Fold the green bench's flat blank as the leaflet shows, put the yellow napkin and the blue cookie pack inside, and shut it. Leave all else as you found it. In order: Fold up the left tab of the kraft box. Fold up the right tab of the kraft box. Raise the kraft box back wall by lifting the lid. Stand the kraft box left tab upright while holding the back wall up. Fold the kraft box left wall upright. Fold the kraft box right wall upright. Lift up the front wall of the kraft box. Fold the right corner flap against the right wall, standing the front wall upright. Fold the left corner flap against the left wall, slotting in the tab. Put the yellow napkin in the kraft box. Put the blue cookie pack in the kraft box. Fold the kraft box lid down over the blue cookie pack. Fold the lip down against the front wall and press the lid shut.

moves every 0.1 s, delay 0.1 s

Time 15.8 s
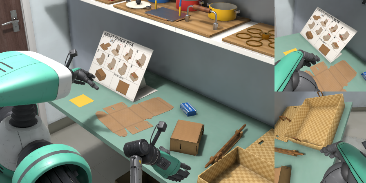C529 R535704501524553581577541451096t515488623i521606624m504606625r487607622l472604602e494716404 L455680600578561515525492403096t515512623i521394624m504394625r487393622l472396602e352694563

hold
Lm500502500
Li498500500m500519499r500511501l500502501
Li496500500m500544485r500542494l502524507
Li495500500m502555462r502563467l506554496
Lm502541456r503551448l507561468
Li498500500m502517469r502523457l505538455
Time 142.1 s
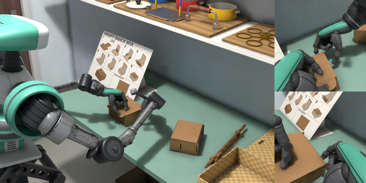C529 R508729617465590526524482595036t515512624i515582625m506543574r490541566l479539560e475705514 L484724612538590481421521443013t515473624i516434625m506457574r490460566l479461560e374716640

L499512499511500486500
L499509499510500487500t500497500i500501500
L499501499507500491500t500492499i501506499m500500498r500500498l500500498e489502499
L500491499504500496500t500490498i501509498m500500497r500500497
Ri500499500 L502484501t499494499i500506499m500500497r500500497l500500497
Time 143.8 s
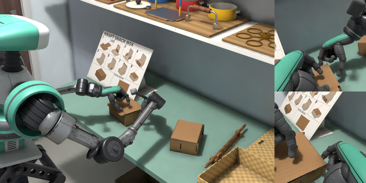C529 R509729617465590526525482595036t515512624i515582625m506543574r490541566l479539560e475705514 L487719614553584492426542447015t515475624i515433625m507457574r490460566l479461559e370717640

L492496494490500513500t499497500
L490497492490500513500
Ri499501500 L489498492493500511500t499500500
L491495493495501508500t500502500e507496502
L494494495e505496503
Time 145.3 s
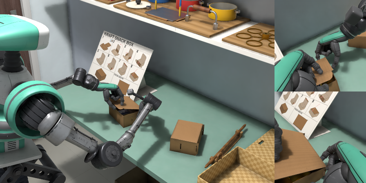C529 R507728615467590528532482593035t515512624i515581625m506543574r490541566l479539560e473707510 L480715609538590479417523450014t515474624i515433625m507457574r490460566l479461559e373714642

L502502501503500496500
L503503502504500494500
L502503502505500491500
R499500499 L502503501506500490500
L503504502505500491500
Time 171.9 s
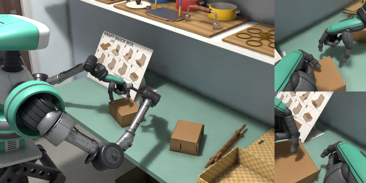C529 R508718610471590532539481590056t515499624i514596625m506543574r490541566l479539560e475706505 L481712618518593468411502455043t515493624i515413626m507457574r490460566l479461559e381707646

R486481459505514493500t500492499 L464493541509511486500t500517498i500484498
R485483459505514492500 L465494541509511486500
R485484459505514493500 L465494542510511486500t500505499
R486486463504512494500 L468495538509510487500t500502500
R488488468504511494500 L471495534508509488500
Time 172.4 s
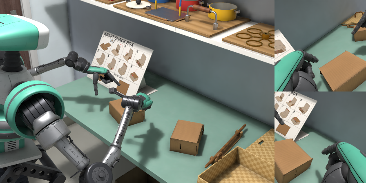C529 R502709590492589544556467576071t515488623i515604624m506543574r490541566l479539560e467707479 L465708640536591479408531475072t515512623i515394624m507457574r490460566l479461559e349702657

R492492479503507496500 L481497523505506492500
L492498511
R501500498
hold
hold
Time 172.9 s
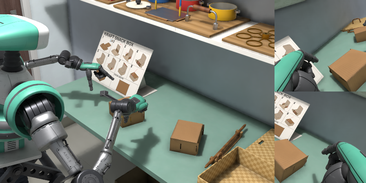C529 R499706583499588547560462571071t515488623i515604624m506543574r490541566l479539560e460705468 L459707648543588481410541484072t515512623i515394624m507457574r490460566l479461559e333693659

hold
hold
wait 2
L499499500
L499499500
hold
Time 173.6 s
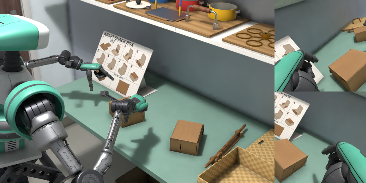C529 R499706583499588547560463571071t515488623i515604624m506543574r490541566l479539560e461705468 L459707648543588481410540484072t515512623i515394624m507457574r490460566l479461559e333693659

hold
hold
hold
hold
hold
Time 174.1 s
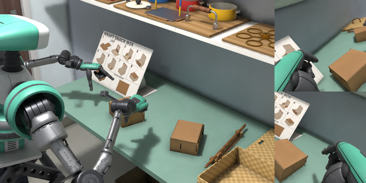C529 R499706583499588547560463571071t515488623i515604624m506543574r490541566l479539560e461705468 L458707648543588481410540484072t515512623i515394624m507457574r490460566l479461559e333693659

hold
hold
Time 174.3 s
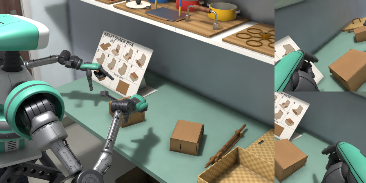C529 R499706583499588547560463571071t515488623i515604624m506543574r490541566l479539560e461705468 L458707648543588481410540484072t515512623i515394624m507457574r490460566l479461559e333693659

hold
hold
hold
hold
hold
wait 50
done
